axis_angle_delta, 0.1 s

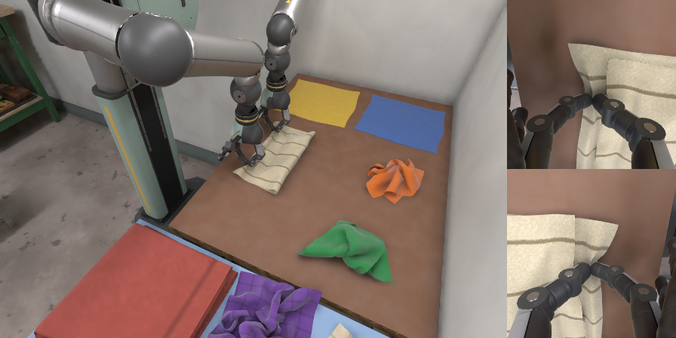R 406 -86 826, 0 -1 -100, -100 -1 0, 0, tips 0 -9 145, 23 82 144, 0 6 146, -23 78 145. L 409 100 827, 1 1 -100, 100 1 1, 0, tips 0 10 146, 23 -84 143, 0 -6 147, -23 -78 145. Base. Camera 726 -655 1429, -34 63 -70, 89 45 -2

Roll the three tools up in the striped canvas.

right position: 0.0 0.0 0.7; rotation: 0.11 0.98 -0.14 0.1; gripper: 0.0; thumb: 0.0 1.7 -0.8; index: 0.0 0.0 0.0; middle: 0.0 -2.3 -1.3; ring: 0.0 0.1 0.0
left position: 0.0 0.0 0.6; thumb: 0.0 -1.9 -0.9; index: 0.0 0.2 0.1; middle: 0.0 2.5 -1.5; ring: 0.0 0.0 0.0
base: 0.0 0.0 0.0
